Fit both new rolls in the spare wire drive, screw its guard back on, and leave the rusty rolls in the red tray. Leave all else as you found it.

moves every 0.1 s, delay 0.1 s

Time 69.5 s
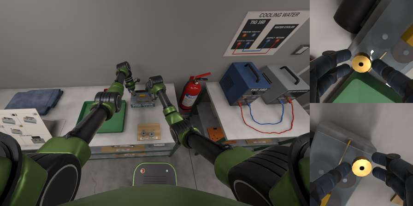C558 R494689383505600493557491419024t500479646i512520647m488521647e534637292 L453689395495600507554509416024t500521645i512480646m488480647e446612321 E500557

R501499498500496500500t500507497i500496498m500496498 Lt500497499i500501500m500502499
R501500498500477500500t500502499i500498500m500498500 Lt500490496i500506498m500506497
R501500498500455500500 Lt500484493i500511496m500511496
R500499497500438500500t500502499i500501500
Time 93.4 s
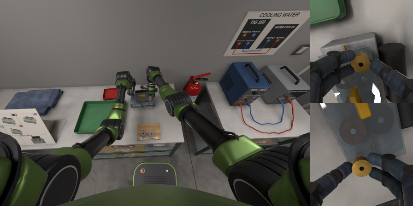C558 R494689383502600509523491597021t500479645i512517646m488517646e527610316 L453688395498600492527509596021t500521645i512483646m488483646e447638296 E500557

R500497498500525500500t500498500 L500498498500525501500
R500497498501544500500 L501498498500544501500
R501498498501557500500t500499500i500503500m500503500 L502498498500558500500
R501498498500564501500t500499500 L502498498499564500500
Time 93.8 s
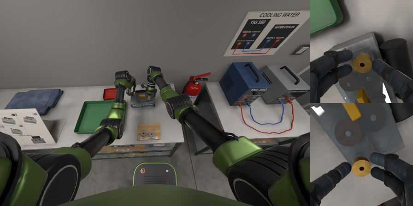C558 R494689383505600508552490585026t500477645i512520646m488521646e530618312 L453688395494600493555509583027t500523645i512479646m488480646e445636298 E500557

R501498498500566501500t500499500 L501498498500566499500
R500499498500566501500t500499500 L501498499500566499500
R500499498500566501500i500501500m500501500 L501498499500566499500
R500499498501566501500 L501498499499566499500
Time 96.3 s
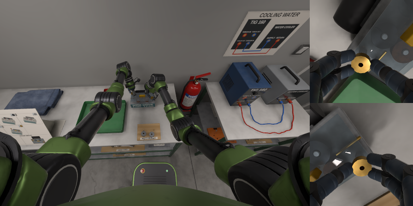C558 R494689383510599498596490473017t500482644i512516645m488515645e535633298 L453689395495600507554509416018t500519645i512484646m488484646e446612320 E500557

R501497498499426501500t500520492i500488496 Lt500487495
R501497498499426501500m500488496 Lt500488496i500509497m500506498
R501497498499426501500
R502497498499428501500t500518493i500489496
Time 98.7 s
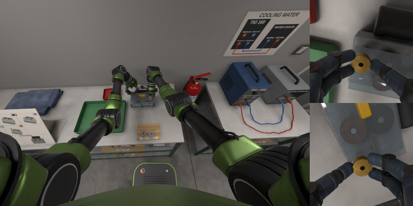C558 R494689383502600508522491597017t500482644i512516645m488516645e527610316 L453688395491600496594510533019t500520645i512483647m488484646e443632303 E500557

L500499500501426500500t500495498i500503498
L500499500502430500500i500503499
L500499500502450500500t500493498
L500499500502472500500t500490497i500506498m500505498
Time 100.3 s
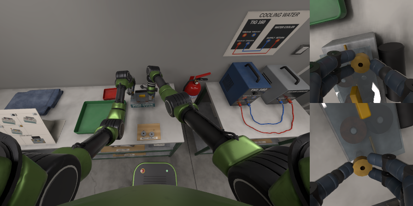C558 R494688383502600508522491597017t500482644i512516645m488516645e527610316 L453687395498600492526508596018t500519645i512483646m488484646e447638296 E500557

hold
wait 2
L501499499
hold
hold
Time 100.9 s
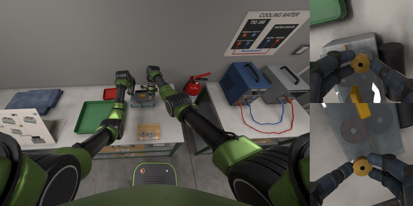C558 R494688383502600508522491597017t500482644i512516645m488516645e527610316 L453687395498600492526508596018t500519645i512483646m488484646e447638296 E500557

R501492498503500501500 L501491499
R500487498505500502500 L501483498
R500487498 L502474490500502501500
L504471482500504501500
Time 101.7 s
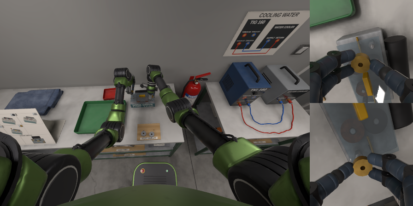C558 R494685383500599513522488597017t500482644i512517645m488516645e528616312 L454678391497600492530509595018t500519645i512483646m488484646e447639294 E500557

hold
hold
hold
hold
hold
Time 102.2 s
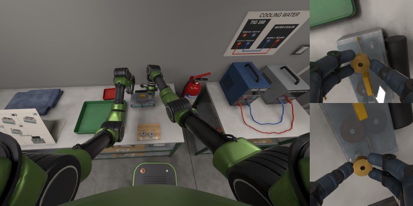C558 R494685383500599513522488597017t500482644i512516645m488516645e528617312 L454678391497600492530509595018t500519645i512483646m488484646e447639294 E500557

hold
R501497499503504502500 L501492497500501500500
R501494499505509503500 L501487492500502500500
R503488497508516506500 L504488478500506500500
R506484495509522508500 L507498462500509500500
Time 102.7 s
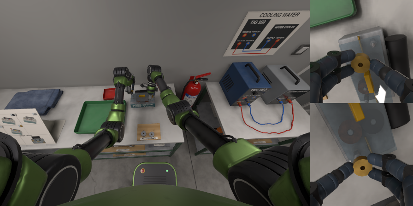C558 R494683383499599517530484594017t500482644i512516645m488516645e530622308 L454675388497600492532509594018t500519645i512483646m488484646e447640292 E500557

R512486495508528510500 L509511448500513499500
R518491497507532511500 L510522441500514499500
R521498498505535511500 L510532440500515500500
R524504500503536510500 L510539442500515500500
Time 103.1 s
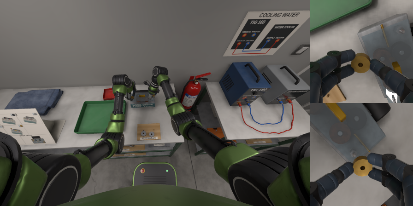C558 R499680383496596526562482577017t500482644i512516645m488516645e537633300 L457681372496600493546508589018t500519645i512483646m488484646e447649277 E500557

R524508500501536510500 L509546447499514500500
R525510501500537510500 L508550452499513500500
R526513501500537510500 L507553463499510500500
R527515500499537510500 L505553473500507500500
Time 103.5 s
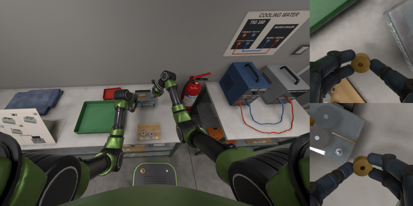C558 R506683384497596529589490544017t500482644i512516645m488516645e543640292 L459697356495600493558509581018t500519645i512483646m488484646e446654260 E500557

R529519501498537509500 L503548484500504499500
R531523501496537507500 L501540492
R534531502491535503500 L500528497
R535539503485530499500 L500517499
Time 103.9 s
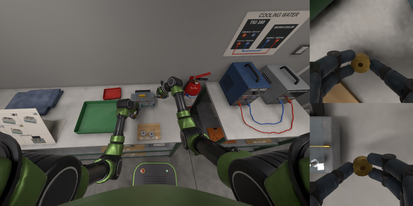C558 R516691385500597525600499504017t500482644i512516645m488516645e548644287 L460711352495600493561509579018t500519645i512483646m488484646e446654256 E500557

R530545504480522496500 L500508499
R523546504479513494500 L500503499
R514541502484506495500
R507533500
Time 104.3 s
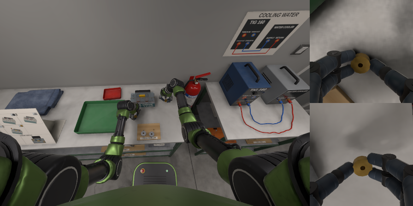C558 R525706386508600502599493486017t500482644i512516645m488516645e548637297 L460713352495600493561508579018t500519645i512483646m488484645e445654256 E500557

R502523498
R500514498 Lt500492497i500507498m500506498
Lm500507498
hold
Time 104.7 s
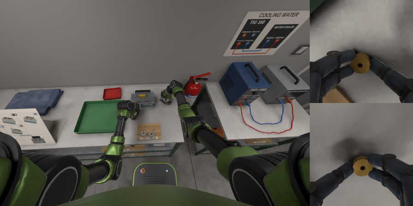C558 R526712385509600499599491485017t500482644i512516645m488516645e548635300 L460713352495600493561508579018t500519645i512483646m488484645e446654256 E500557

Lt500491497i500508497
Lt500490497i500509497m500508498
hold
Lt500489496m500509497
hold
Lt500490497m500508498
R499499500
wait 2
R500499500
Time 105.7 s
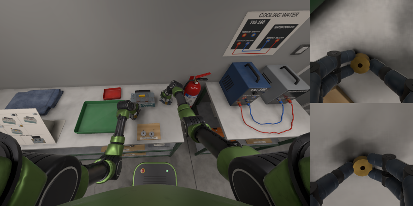C558 R525712386509600499599491486017t500482644i512516645m488516645e548635300 L460713352495600493561508579018t500518645i512483646m488484646e446654256 E500557

Lt500491498i500508498m500507498
Lt500492498i500507498
hold
Rt500508498i500494498m500494498 Lt500496499i500504499m500503499
Rt500501500i500499500m500499500 Lt500500499i500501500m500501500
Rt500499500i500502500m500501500 Lt500501500i500499500m500499500
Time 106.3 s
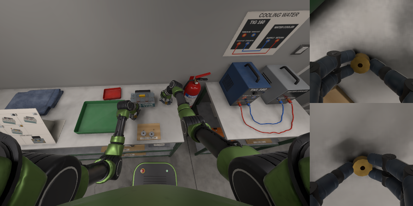C558 R525712386509600499599491486019t500481645i512517645m488517646e548635300 L460713352495600493561508579019t500519645i512483646m488483646e446654256 E500557

Rt500498500i500503500m500502500 L500500499t500503500i500497500m500497500
R500494499t500497500i500504500m500503500 L500496499t500504500i500496500m500496500
R500487499 L500489499t500505500i500494500m500494500
R500476498503499501500m500502500 L499479499t500504500
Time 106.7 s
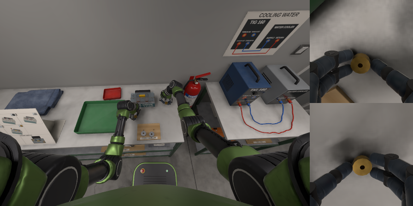C558 R525711386509600499599491486025t500478645i512521646m488520646e548635299 L460712352495600493561508579027t500523645i512479646m488479646e446654256 E500557

R499465498508496502500t500498500i500502500m500503500 L498469498501501500500
R495460496514485502500t500498500m500503500 L494458496503503500500
R489460497517468501500i500502501m500503501 L488450492505506500500
R484466497519453498500t500498501i500502501 L481447488508510501500
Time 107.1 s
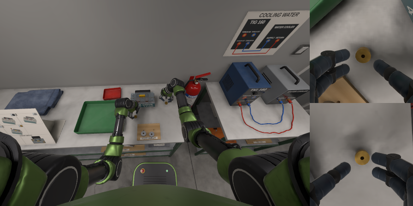C558 R524700386506599513600494499030t500476645i512523646m488523646e549640292 L458700352495600496563506577033t500526645i512476646m488476646e445655254 E500557

R480472498520445495500 L474451485511514501500
R479477498520442492500t500499500m500501500 L470458484513516502500
R478480499520442488500 L467465483514517503500
R478482499519442485500 L467470482515517504500
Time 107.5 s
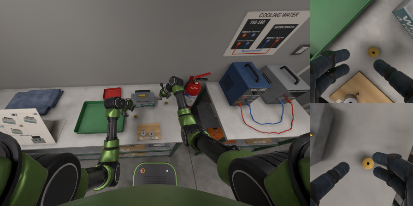C558 R517691386498593537581480555032t500475645i512524647m488524647e547642290 L449685347494599511575497566033t500526645i512476646m488476646e444655247 E500557

R478483499518442481500 L467474482515517504500
R477484499517443479500 L467476482515517505500
R477485500516444476500 L467477482515517506500
R477486500515444474500 L468478483514516506500
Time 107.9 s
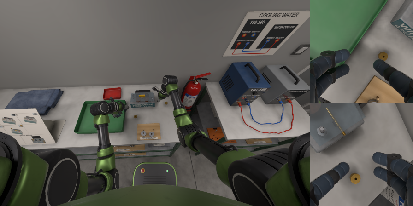C558 R510686387489585551525452584033t500475645i512524647m488524647e542641290 L438677342493595529587491549033t500526645i512476646m488476646e445655239 E500557

R477486500513445472500 L470480484513514506500
R477487500511445470500 L475482486511511505500
R477487500509445469500 L481486489508508505500
R477488500507445468500 L488489493505505503500
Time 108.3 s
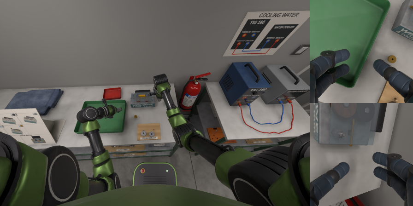C558 R502682388483582554457444571033t500475645i512524647m488524647e536639290 L429671338493590543593491535033t500526645i512476646m488476646e448655235 E500557

R477488501506445468500 L494494496502503502500
R477490501504445468500
R477490501503445468500
R477490501501444469500
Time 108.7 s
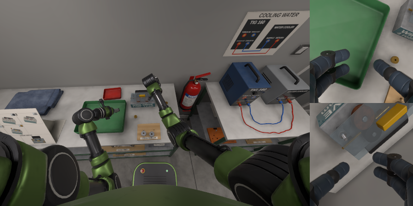C558 R494678388481586547409466524033t500475645i512524647m488524647e529637291 L428669338493589545594492532033t500526645i512476646m488476646e448655235 E500557

R478491501499444471500
R478492501497443473500
R478492502496442474500
R479494502494441476500
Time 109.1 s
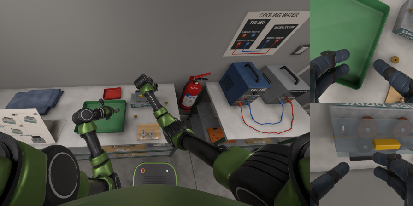C558 R487676389483593532407496463033t500475645i512524647m488524647e525635291 L428669338493589544594492532033t500526645i512476646m488476646e448655235 E500557

R479495502492441478500
R479496502490441481500
R479497503489440484500
R480502503488442487500
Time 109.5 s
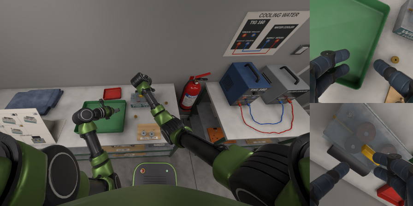C558 R479675389490599512451506413033t500474645i512524647m488524647e522632294 L428669338493589544594492532033t500526645i512476646m488476646e448655235 E500557

R481507503488446490500
R486512502489457493500
R492517501490473495500
R497516500493487497500
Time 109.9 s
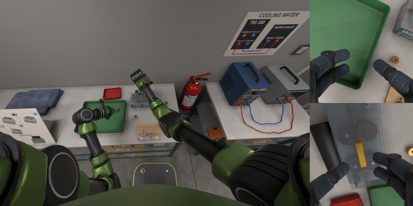C558 R474679390499600495501495400033t500474645i512524647m488524647e520625301 L428670337493589544594492532033t500526645i512476646m488476646e448655235 E500557

R500510499
hold
hold
hold
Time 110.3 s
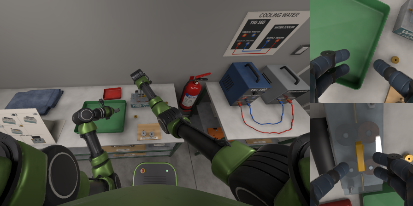C558 R474682390500600492505492400033t500474645i512524647m488524647e519623302 L428669337493589544594492532033t500526645i512476646m488476646e448655235 E500557

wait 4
R502500499 L501500499
hold
hold
hold
R501503498499500500500t500503500i500497500m500497500
R500508498t500507498i500494499m500494499
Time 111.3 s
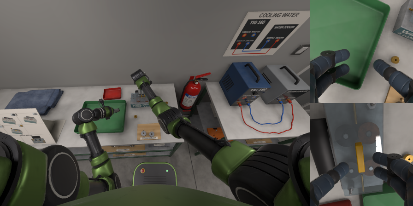C558 R474682390500600492505492400032t500475645i512523647m488524647e519623302 L428670338493589544594492532033t500526645i512476646m488476646e448655235 E500557

R500514498t500502500i500498500m500497500
R501518498t500508498i500494498m500494498
R501517499t500516494i500487496m500487496
R501514499t500498501i500501501m500501501
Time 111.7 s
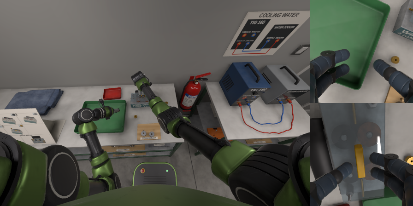C558 R474687390501600491505491401013t500485643i512515645m488516645e519623303 L428670337493589544594492532033t500526645i512476646m488476646e448655234 E500557

R501508499
Rt500489504i500508502m500508502
Rt500496502i500504501m500504501
Rt500499500i500501500m500501500
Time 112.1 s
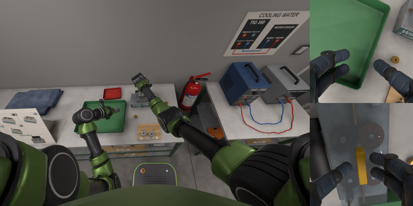C558 R474690390500600491505491401026t500478645i512521647m488521647e519622303 L428670337493589544594492532033t500526645i512476646m488476646e448655234 E500557

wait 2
R501499499t500505500i500495500m500495500
R501499499500499500500
Ri500495500m500495500
Rt500505500i500495500m500495500
R501499499t500505500i500495500m500495500
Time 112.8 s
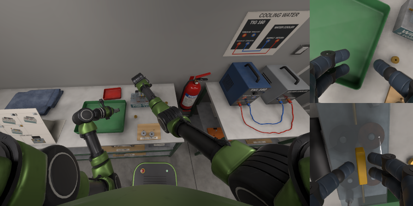C558 R474690390501600491506491401017t500482645i512516647m488516647e519622303 L428670337493589544594492532033t500526645i512476646m488476646e448655234 E500557

Rt500505500i500495500m500495500
Rt500505500i500495500m500495500
R501498499t500504498i500496498m500496498
R501494499t500513493i500489495m500489495
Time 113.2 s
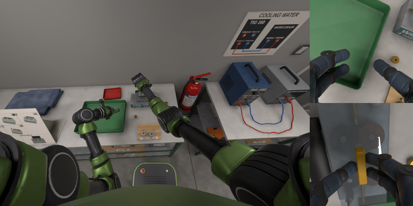C558 R474690390501600491506491401009t500487646i512512647m488512647e519622303 L428670338493589544594492532033t500526645i512476646m488476646e448655235 E500557

R501489499t500522487i500482491m500483491
R501485499t500525486i500480490m500481490
R501482498t500523488m500481491
R502477498
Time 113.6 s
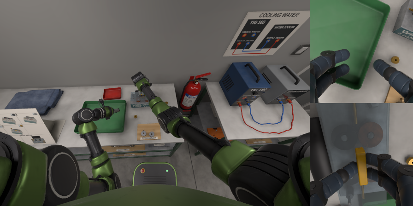C558 R474686390501600491506491401006t500489644i512511646m488511646e519623303 L428670337493589544594492532033t500526645i512476646m488476646e448655234 E500557

R504474496
R514474487500501500500
R526477476
R538486464499502500500
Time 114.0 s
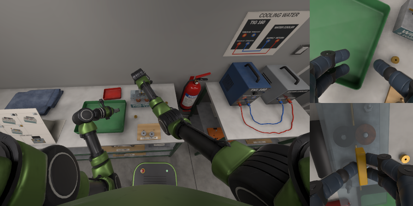C558 R477678387500600491505491401006t500489644i512511646m488511646e522627299 L428670337493589544594492532033t500526645i512476646m488476646e448655234 E500557

R545495456498502500500
R548506453
R549513453498502500500
R549520454498503499500
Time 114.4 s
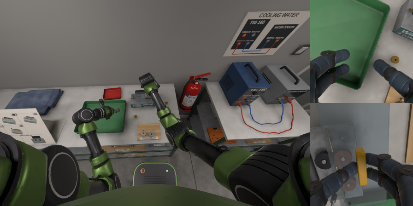C558 R491678373500600490503490401006t500489644i512511646m488511646e531641286 L428670338493589544594492532033t500526645i512476646m488476646e448655235 E500557

R546526456497503499500
R541536461498503499500
R532544468498502500500
R521550479
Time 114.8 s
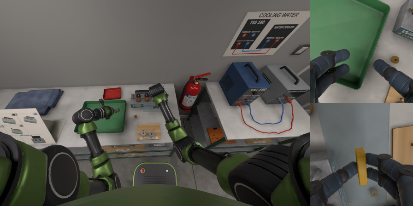C558 R505689360500599488500488401006t500489644i512511646m488511646e541649272 L427670338493589544594492532033t500526645i512476646m488476646e448655235 E500557

R511550489
R504542496
R501531499
R501518499
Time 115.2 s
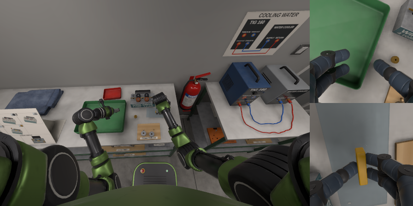C558 R507704358500599487500487401006t500489644i512511646m488511646e543651269 L427670338493589544594492532033t500526645i512476646m488476646e448655235 E500557

hold
R501502498
hold
hold
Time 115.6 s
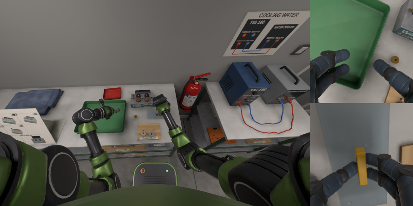C558 R508706358500599487500487401006t500489644i512511646m488511646e543651268 L427670338492589544594492532033t500526645i512476646m488476646e448655235 E500557

hold
R499504499500500499500
R499508499
R499512498
R500512498
